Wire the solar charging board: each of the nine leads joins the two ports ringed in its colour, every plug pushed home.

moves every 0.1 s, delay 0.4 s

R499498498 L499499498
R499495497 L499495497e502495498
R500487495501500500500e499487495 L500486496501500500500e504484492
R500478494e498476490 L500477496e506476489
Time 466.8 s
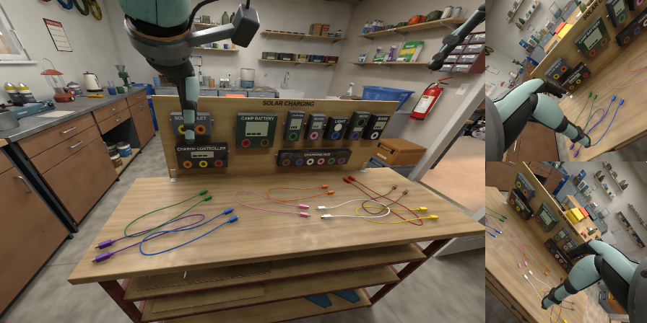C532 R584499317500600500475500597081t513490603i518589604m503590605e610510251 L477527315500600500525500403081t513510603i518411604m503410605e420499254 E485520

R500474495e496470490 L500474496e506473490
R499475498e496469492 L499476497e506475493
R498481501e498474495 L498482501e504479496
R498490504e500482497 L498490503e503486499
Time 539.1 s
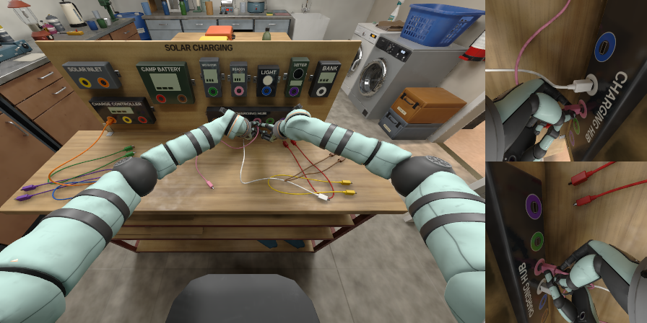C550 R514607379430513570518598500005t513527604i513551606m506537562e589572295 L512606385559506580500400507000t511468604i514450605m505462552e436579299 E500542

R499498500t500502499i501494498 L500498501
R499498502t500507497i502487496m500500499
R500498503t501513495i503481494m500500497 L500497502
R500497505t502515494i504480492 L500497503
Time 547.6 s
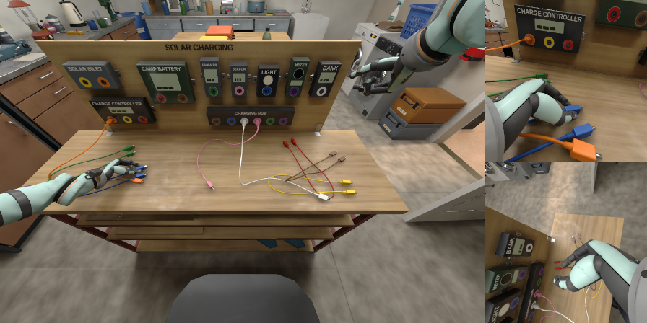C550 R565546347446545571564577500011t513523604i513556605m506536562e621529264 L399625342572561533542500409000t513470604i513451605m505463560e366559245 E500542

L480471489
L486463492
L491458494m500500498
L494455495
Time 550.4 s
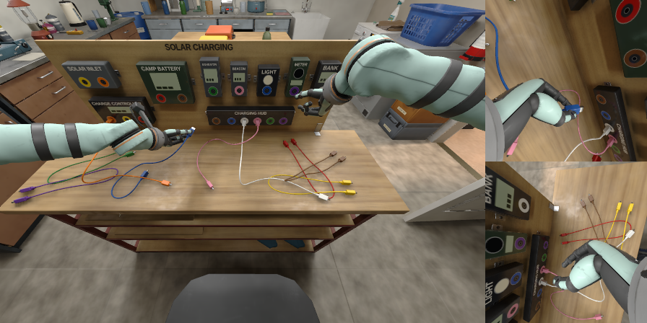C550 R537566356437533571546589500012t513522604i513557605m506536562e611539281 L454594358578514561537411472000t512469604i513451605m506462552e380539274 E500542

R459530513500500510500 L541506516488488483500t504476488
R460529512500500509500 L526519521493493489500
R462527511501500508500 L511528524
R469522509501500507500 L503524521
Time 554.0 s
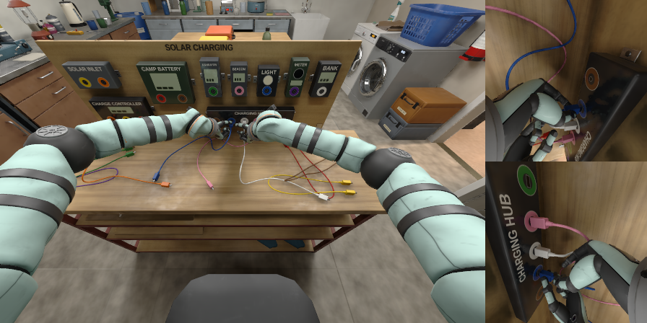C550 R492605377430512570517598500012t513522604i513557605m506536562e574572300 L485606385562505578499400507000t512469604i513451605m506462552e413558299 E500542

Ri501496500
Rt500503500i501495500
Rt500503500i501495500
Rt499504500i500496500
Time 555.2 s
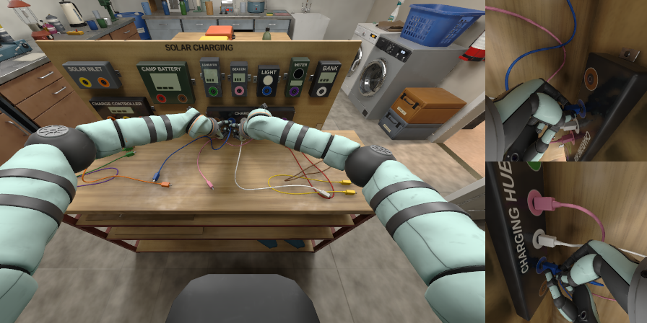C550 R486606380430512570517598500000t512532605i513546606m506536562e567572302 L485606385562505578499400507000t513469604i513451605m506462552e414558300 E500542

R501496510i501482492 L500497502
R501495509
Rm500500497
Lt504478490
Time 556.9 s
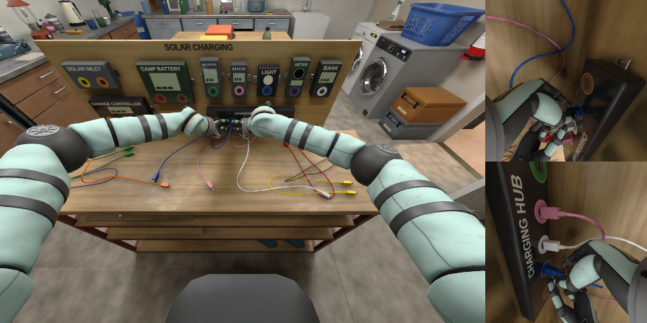C550 R492603378430512571517598500014t512521605i513559605m506536560e576569300 L480604382562505579499400507005t513471604i513446606m506462552e405555295 E500542

R546492477489515478500 L471463479501503513500m500500503
R547494479489517476500 L471460481500503515500
R546495480488517475500 L471459482500503515500
R546495480488517475500 L471459482500503515500
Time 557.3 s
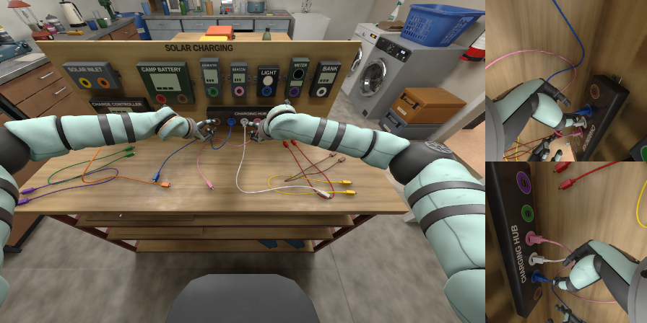C550 R505598366436521574526596495015t513521605i512561605m506536562e588564297 L469596370562507578503400507011t513477604i513443605m506464559e394547289 E500542

R546496479488517475500 L472459481500503515500
R547498480488517475500 L472458482500503515500
R547501481488518475500 L471458482500503515500
R546503481489518476500 L472459482501503514500
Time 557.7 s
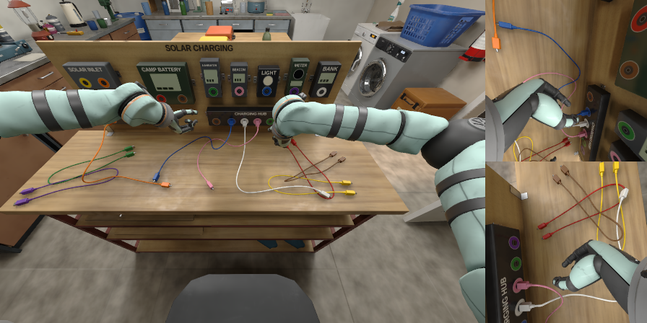C550 R529596356472553580555577468013t513521605i513558605m506536562e591546297 L455578361562521576526404505011t513477605i513444605m506464562e384529276 E500542

R546504481488517476500 L472460482501503514500
R547505481488517475500 L473460482500503515500
R546505481489517475500 L476464484500503513500
R542504483490516478500 L486477490500502508500
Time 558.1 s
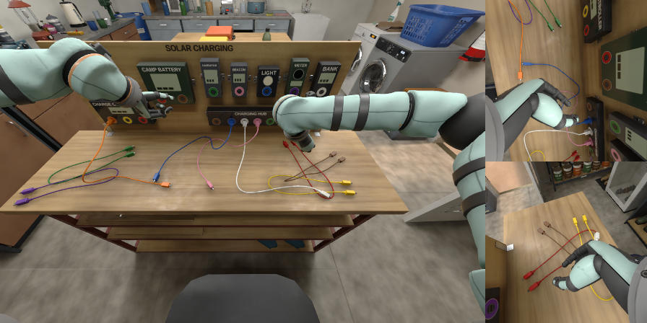C550 R548597349508568573566551445013t513521605i513558605m506536562e589538297 L443563354559533573545411504011t513477605i513444605m506464562e381522267 E500542

R534504486492513482500
R520502492495508489500
hold
R502498499
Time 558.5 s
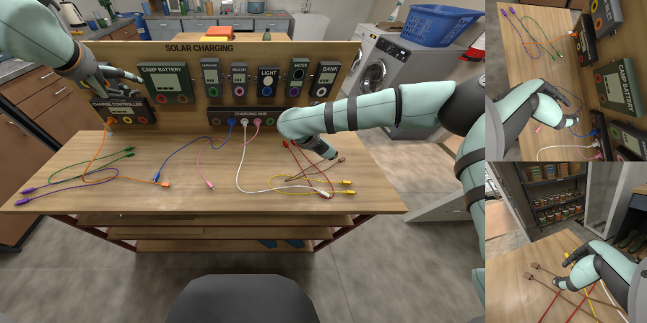C550 R570600340549568555562516423013t513521605i513558605m506536562e584533299 L431548346555544571562421500011t513477605i513444605m506464562e378517257 E500542

hold
B501501500
B508505500
B520513500
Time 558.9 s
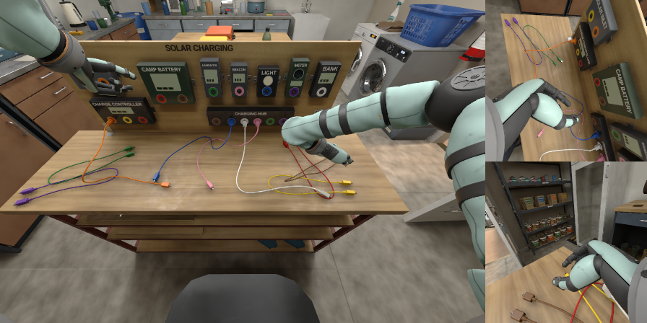C550 R580601336567561542553500415013t513521605i513558605m506536562e580532300 L430546346554545571564423500011t513477605i513444605m506464562e378517256 E500542

B529519500
B529519500
R496499503 B522514500
hold
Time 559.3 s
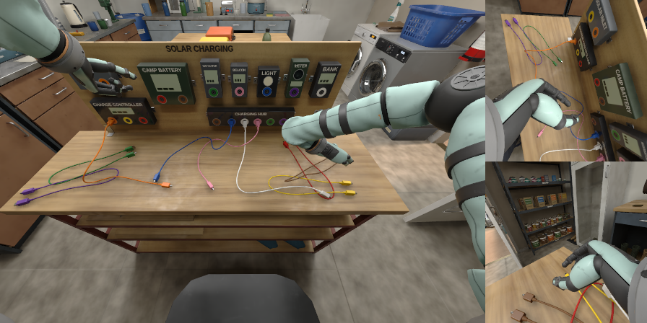C550 R579601337567561542553501415013t513521605i513558605m506536562e577533304 L430545346554545571564423500011t513477605i513444605m506464562e376517261 E500542

hold
hold
hold
hold
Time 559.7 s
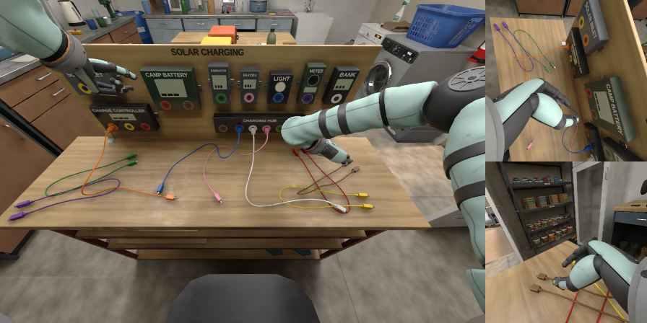C551 R580601335567561541553499415013t513521605i513558605m506536562e582531296 L430547345554546570563423501011t513477605i513444605m506464562e380516253 E500542

hold
hold
hold
hold
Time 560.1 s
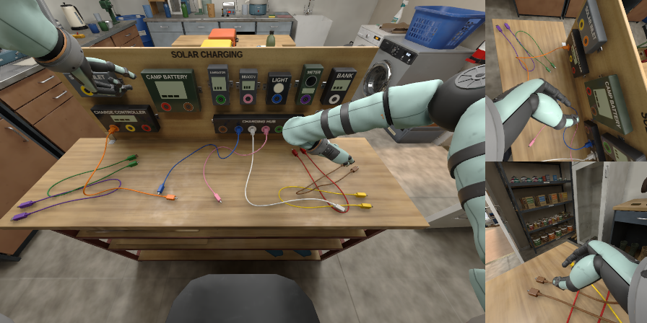C550 R579601337567561542553501415013t513521605i513558605m506536562e578533302 L430545346554545571564423500011t513477605i513444605m506464562e377517259 E500542

hold
R512512504
R520525511
R520525511
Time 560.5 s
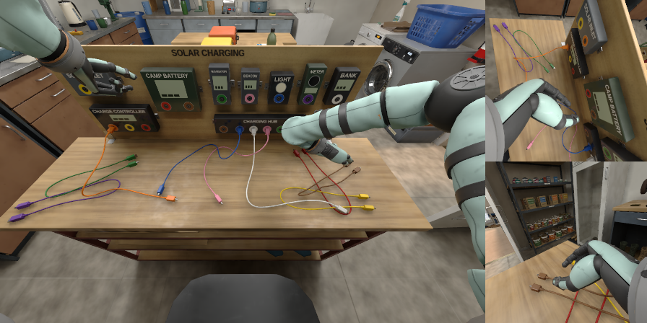C550 R580601336567561542553499415013t513521605i513558605m506536562e580532299 L430546346554545571564423500011t513477605i513444605m506464562e378517256 E500542

R516518507
R511511502
R506505500
hold
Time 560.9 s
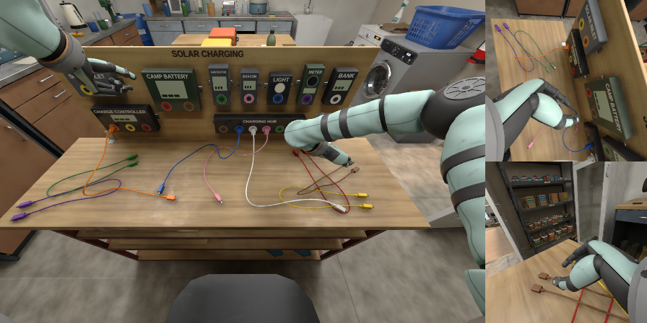C550 R584606339567561542553500415013t513521605i513558605m506536562e582538301 L430546346554545571564423500011t513477605i513444605m506464562e378517257 E500542

hold
hold
hold
R514510507500499500500
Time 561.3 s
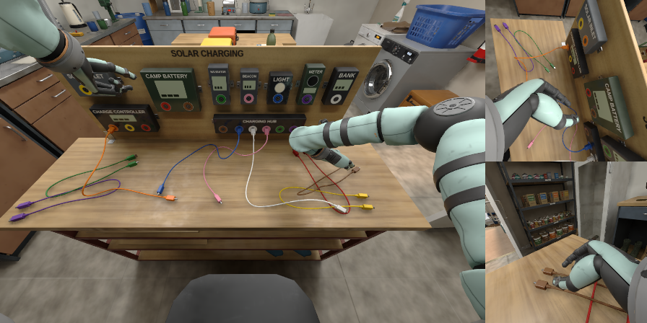C550 R588612341567561542553500415013t513521605i513558605m506536562e584544300 L430546346554545571564423500011t513477605i513444605m506464562e378517256 E500542

R525520515500497500500
R525522515
R520519511501497500500
R512516506
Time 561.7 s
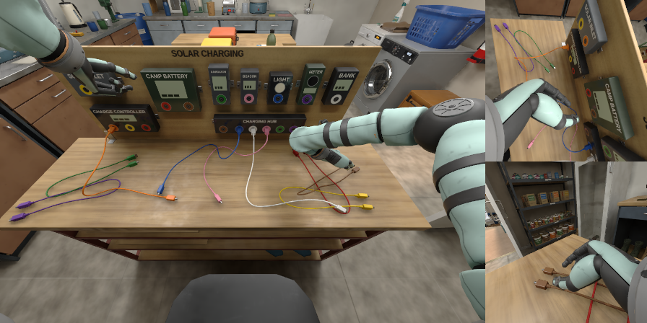C550 R589613342567562542554500416013t513521605i513558605m506536562e586546300 L430546346554545571564423500011t513477605i513444605m506464562e378517257 E500542

R507513503
R503507501
hold
hold
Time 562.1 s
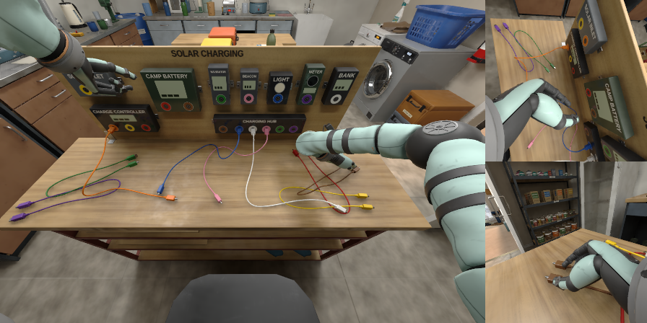C550 R599623348565561544556500417013t513521605i513558605m506536562e588556298 L430546346554545571564423500011t513477605i513444605m506464562e378517256 E500542

hold
hold
hold
hold
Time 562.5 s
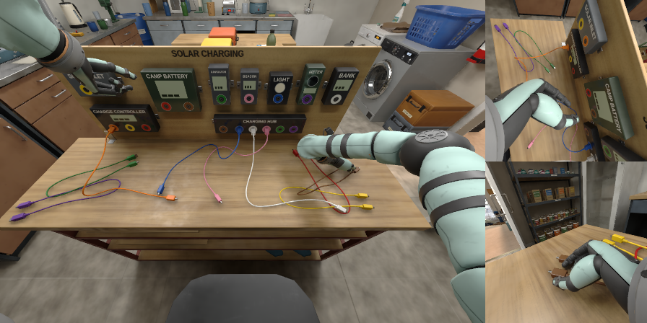C550 R600626349565561545557500418013t513521605i513557605m506536562e588558299 L430546346554545571564423500011t513477605i513444605m506464562e378517257 E500542

L501499500
hold
Ri500501501 L501498499
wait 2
Rt500505500i500494500
Ri500492500
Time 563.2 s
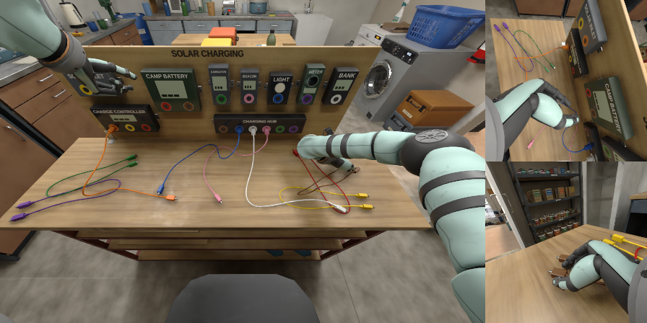C550 R600626349565561545557500418013t513521605i513557605m506536562e588558298 L430546346554545571564423500011t513477605i513444605m506464562e378517257 E500542

Rt500505500
Rt500505500i501492500
Rt500502500i501496499
Rt501511496i502487495m500500499
Rt502521492i504478490m500500498
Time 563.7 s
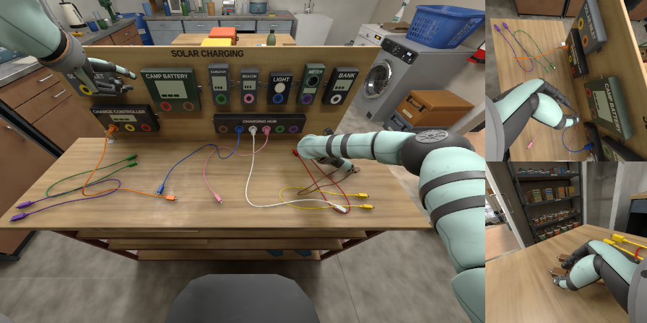C550 R600626349565561545557500418008t513524605i513554606m506536562e588558298 L430546346554545571564423500011t513477605i513444605m506464562e378517257 E500542

Rt503528487i505474486m500500497
R496494496i505475487
R489485491i505474487m500500497
R483475487t503526489
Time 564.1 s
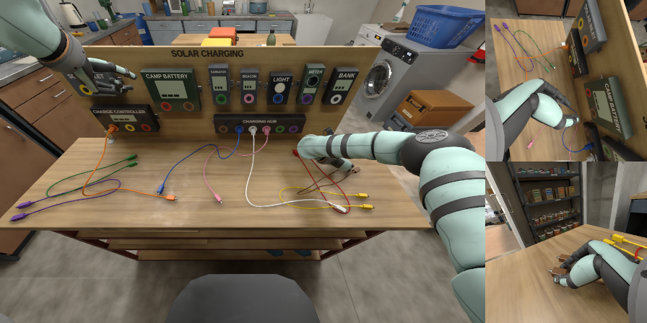C550 R600626349565561545557500418005t513525605i513550606m506536562e588558298 L430546346554545571564423500011t513477605i513444605m506464562e378517257 E500542

R478466484m500500497
R480457485
R486450489
R489447491500499502500t504526488m500500497
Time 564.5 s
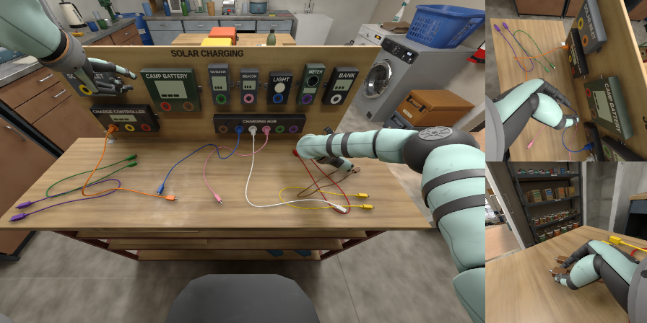C550 R597623347565561545557500418003t512527604i513549606m506536559e588555298 L430546346554545571564423500011t513477605i513444605m506464562e378517257 E500542

R488447490502496506500
R486448487504493509500
R483449484505492510500
R481450483506491510500t504526489m500501499
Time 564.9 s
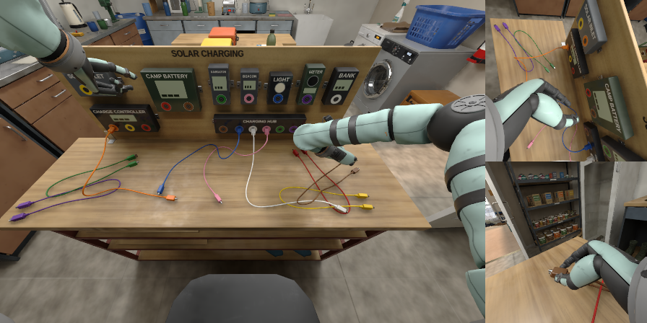C550 R589603341564561546558501418003t512527604i514549606m506536556e588534297 L430546346554545571564423500011t513477605i513444605m506464562e378517257 E500542

R481450484506490511500
R481449485505490511500
R482449485505491511500
R484449488506491511500
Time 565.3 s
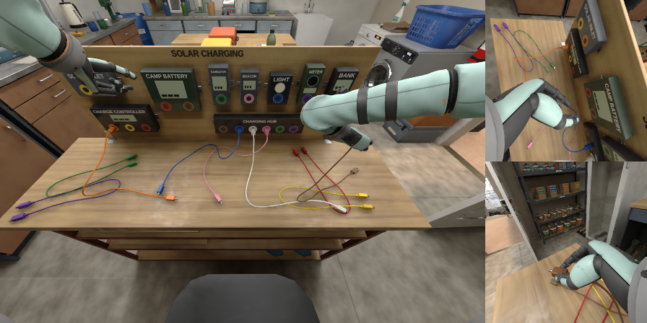C550 R582581336550566557566514426003t513528604i514550606m506536554e595518287 L430546346554545571564423500011t513477605i513444605m506464562e378517257 E500542

R486448491506490511500
R488447495506490511500
R490447499506490511500
R491446501506490511500
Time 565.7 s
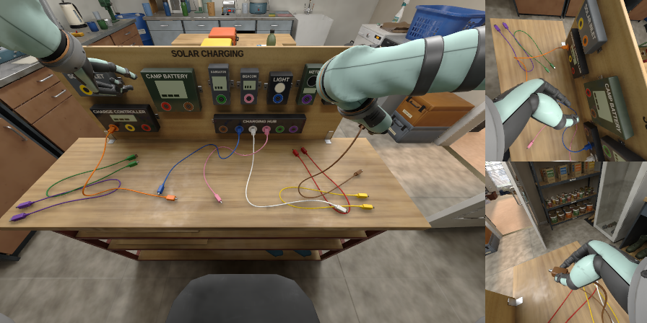C550 R574563331532567567572529436003t513527604i514549606m506537553e600509278 L430546346554545571564423500011t513477605i513444605m506464562e378517257 E500542

R492447503506490511500
R493446504506490510500
R493447503506490510500
R493447503507490511500
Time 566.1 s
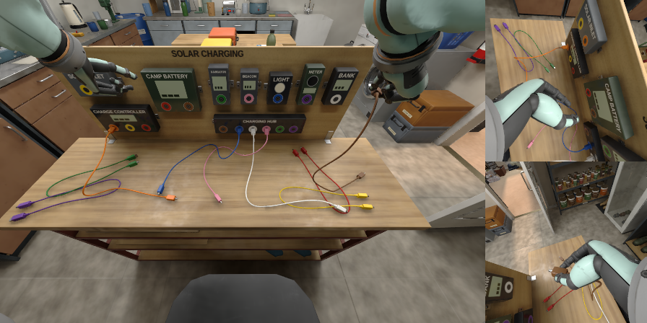C550 R567537329507564577574549453003t513527604i514549606m506537553e606504267 L430546346554545571564423500011t513477605i513444605m506464562e378517257 E500542

R493447504507490511500
R493447504506490511500
R493447504506491511500
R493447504507491510500
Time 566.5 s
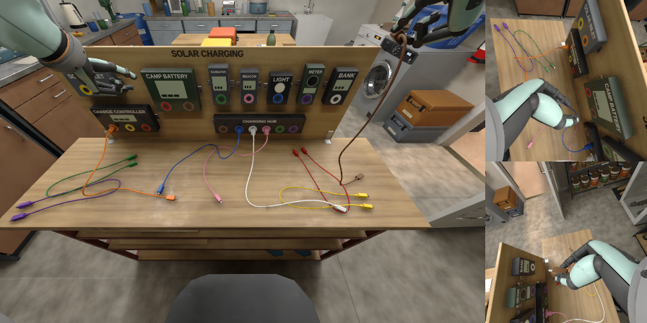C550 R563514331485556581570564469003t513527604i514549606m506537553e606501264 L430546346554545571564423500011t513477605i513444605m506464562e378517257 E500542

R492448504507490510500
R492451504506491510500
R493456503506492510500
R495468502505494507500
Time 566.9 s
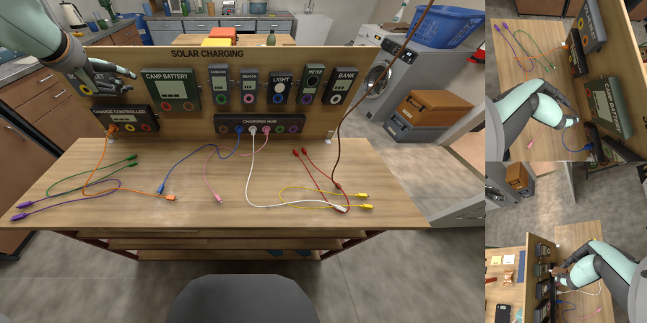C550 R559490334464545582562577485003t513527604i514549606m506537553e601498265 L430546346554545571564423500011t513477605i513444605m506464562e378517257 E500542

R498486501
hold
R501499499
hold
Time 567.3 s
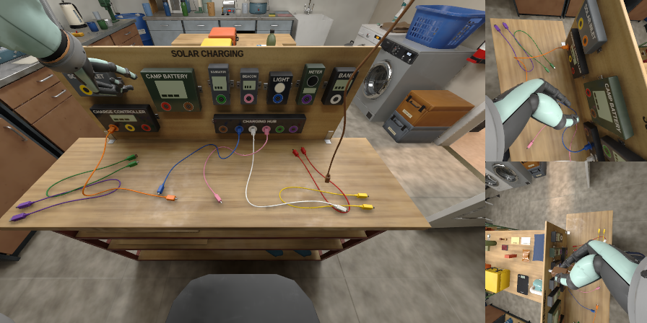C550 R555470335447532579551586499003t513527604i514549606m506537553e593493268 L430546346554545571564423500011t513477605i513444605m506464562e378517257 E500542

R500501498 Lt500501500i500499500
R496518500
R492538502
R490548504499500500500t505526488
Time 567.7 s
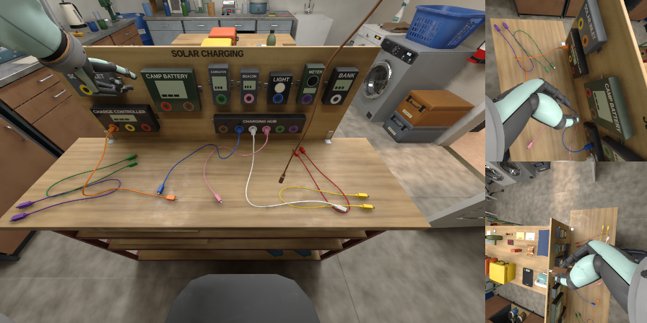C550 R555468336446531579550587500003t513527604i514549606m506537553e593493268 L430546346554545571564423500011t513477605i513444605m506464562e378517257 E500542

R487549504
R482546504498499500500
R477544504
R473542505
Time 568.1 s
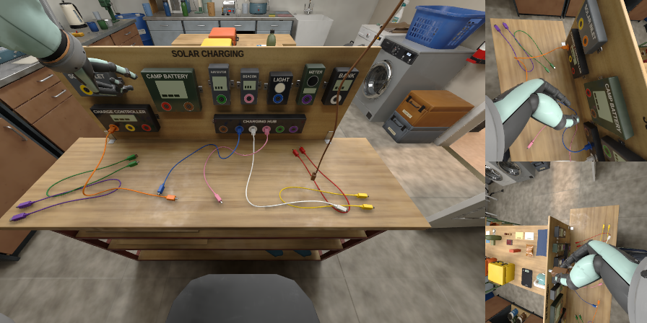C550 R552480337447530579550586501003t513527604i514549606m506537553e601501270 L430546346554545571564423500012t513478605i513443605m506464562e378517257 E500542

R471541506
R471541506498499500500
R471541506
R472540506
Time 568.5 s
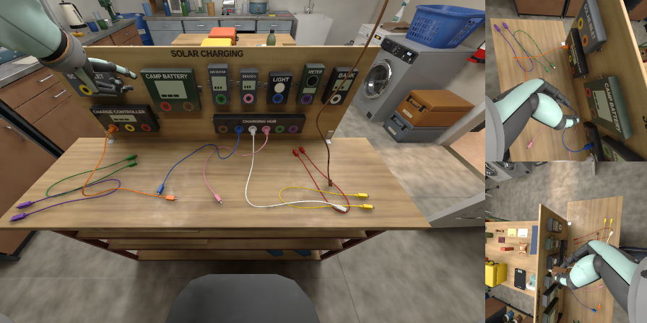C550 R545498339446532578550586500003t514528604i514550606m506537553e604507272 L430546346554545571564423500012t513478605i513443605m506464562e378517257 E500542

R472540505499500501500
R472541505498500500500
R472541506
R471540506499499500500
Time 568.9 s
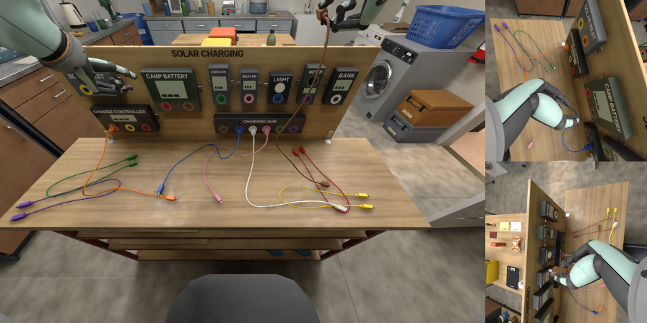C550 R530519342446533577550586499003t514528604i514550606m506537553e600514281 L430546346554545571564423500012t513478605i513443605m506464562e378517257 E500542

R471540506
R472541506499500501500
R472540505499500501500e478517518 L502500499
R473540505e476519516 L513514502500500495500e500501503
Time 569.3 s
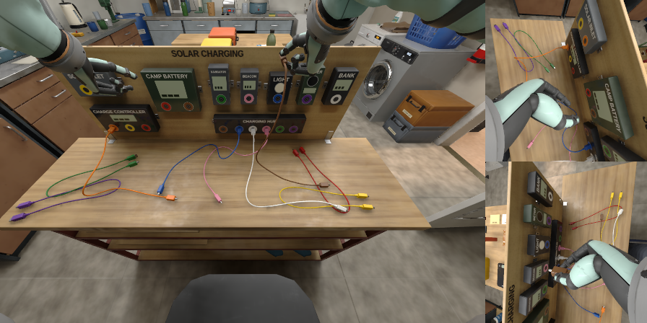C550 R519536345446534577550586497003t514528604i514550606m506537553e595519288 L430546346554545571564423500012t513478605i513443605m506464562e378517257 E500542

R472540506499499500500 L525531505500500490500e503509515
R472541506 L531539507500500488500e504513520
R472541506499500500500 L532541508500500488500e505516522
R473540506 L532541508500500488500e506517523
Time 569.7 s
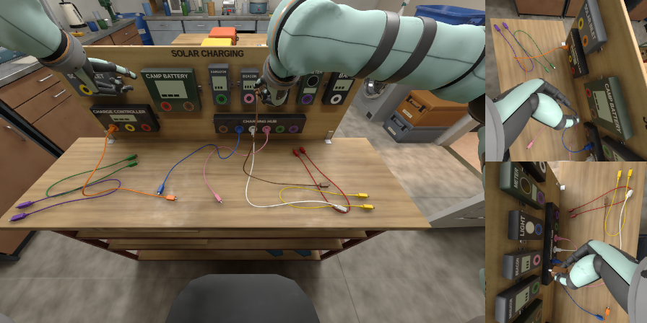C550 R504556348445535576550587496003t514528604i514550606m506537553e583529298 L431547346554545571563423500012t513478605i513443605m506464562e378517258 E500542

R473540506 L532541507500500487500
R475540508499499500500 L532540506501500487500
R478541510 L532540507501500488500
R486541516 L531540507500500488500
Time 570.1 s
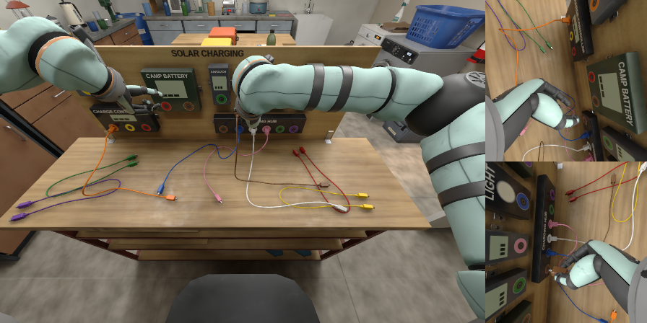C550 R491575351445537575550586494003t514528604i514550606m506537553e571540303 L444564350561535571549413500012t513478605i513443605m506464562e381523267 E500542

R495538521t502525489i505473486 L530539507500500488500
R501528520 L526531505500500490500
R503516517 L519521503501500492500
R502507510 L511513501501500495500
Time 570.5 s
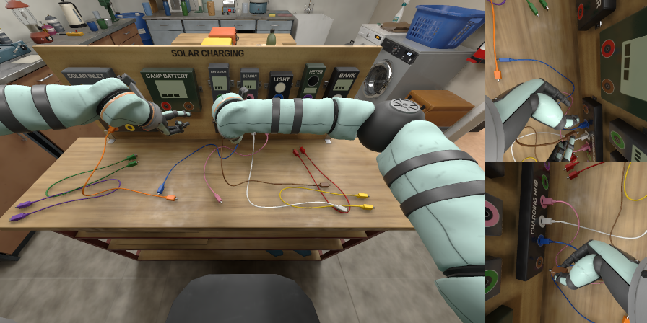C550 R481592355445538574550586494003t515528604i514550606m506537553e562549305 L456580353566524571534406500012t513478605i513443605m506464562e384531275 E500542

R501503504 L506506499
R502500502 L503502499
hold
hold
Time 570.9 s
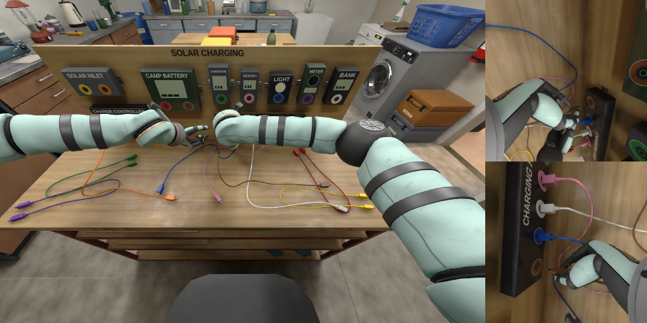C550 R479605363445538574550586494003t514528604i513550606m506537553e557558304 L467594356569513571519402500012t513478605i513443605m506464562e387543282 E500542

R501498499
hold
hold
R500499503506500500500 L504501504
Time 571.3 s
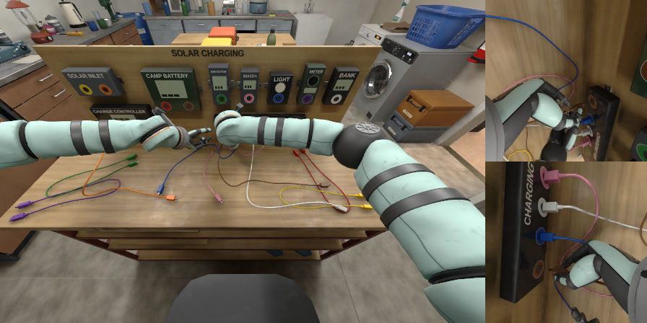C550 R480606365445538574550586494003t514528604i513550606m506537553e556559305 L468596357569512571517402500012t513478605i513443605m506464562e388545283 E500542

R499500508510500500500 L506504509
R500500508507500500500 L507506510e511502510
R501499505t502526489i506472486 L506506510
R501498504 L506507508
R501498504 L504511504
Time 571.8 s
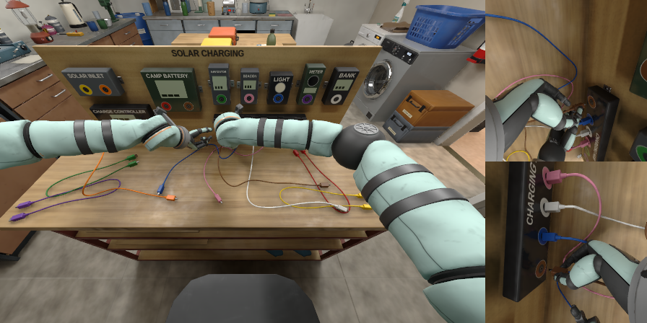C550 R479606367445533576550586499003t514528604i513550606m506537553e556560305 L469597358569512571517401500012t513478605i513443605m506464562e389546284 E500542

R501498504 L502513501
R501497505 L501512500
L501507499
R501498502
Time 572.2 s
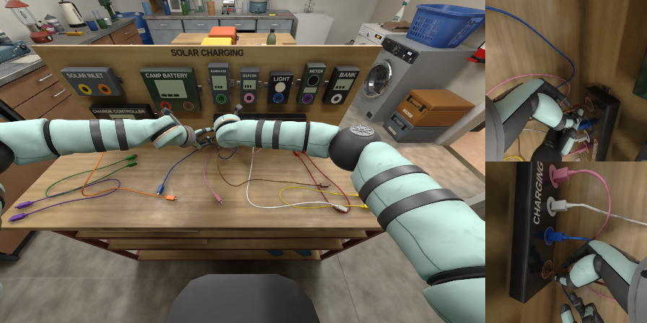C550 R479606370445530578550586502003t514527604i513549606m506537553e555561304 L471600362569512571517402500012t513478605i513443605m506464562e392547287 E500542

hold
hold
hold
R500498502
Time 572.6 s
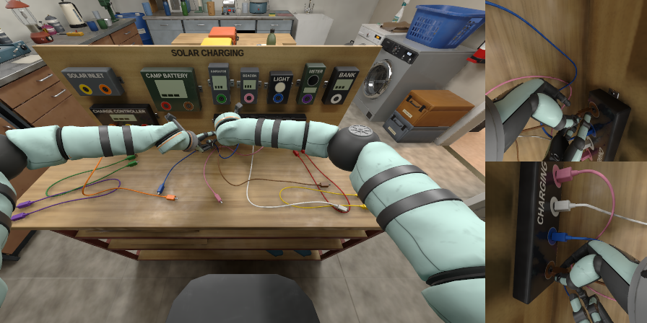C550 R479606371445530577550586502003t513527604i513550606m506537553e554561305 L472605363569512571517402500012t513478605i513443605m506464562e394551289 E500542

L500499500
hold
hold
hold
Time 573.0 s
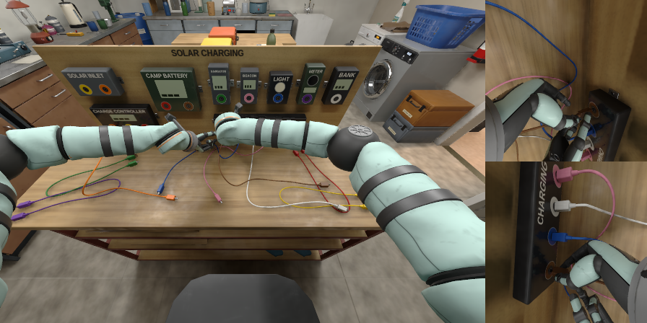C550 R479606371445531577550586502003t513528604i513550606m506537553e554561305 L471605363569512571517402500012t513478605i513443605m506464562e394551289 E500542

L507500502t500494500i500505500
L514501505
L517501506t500494500i500505500
L516500505t500495500i500506500
L510499502t500495500i501506500
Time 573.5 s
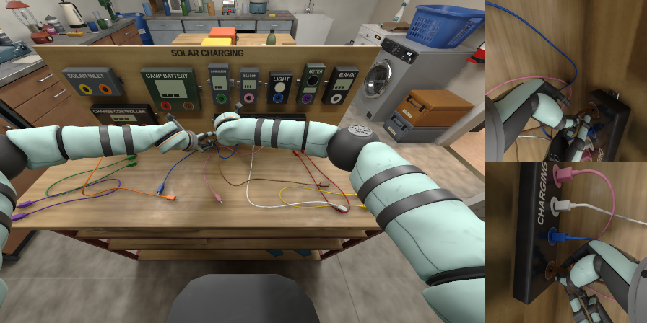C550 R479606371445531577550586502003t513528604i513550606m506537553e554561305 L471605364569512571517402500012t513478605i513443605m506464562e394551289 E500542

Lt500496500i501506500
Lt500495500i501506500
Lt500495500i500501500
Lt500497499i501506498
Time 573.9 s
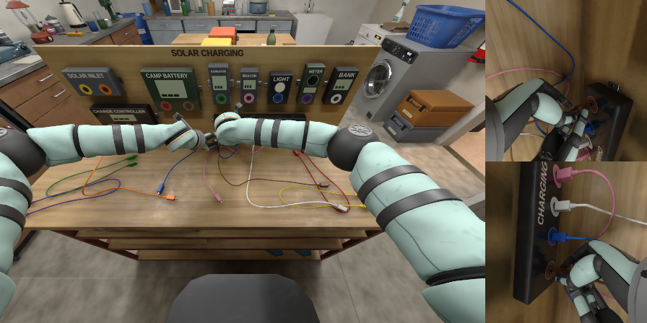C550 R479606371445531577550586502003t513528604i513550606m506537553e554561305 L477606366569512571517402500002t513471605i513449606m506464562e398553292 E500542

L501499501t501490497i502513496m500500499
L501499502t501484494i503518493m500500497
R500499503 L500499504t502480493i503520492
R499498504 L499499506t502479492m500500497
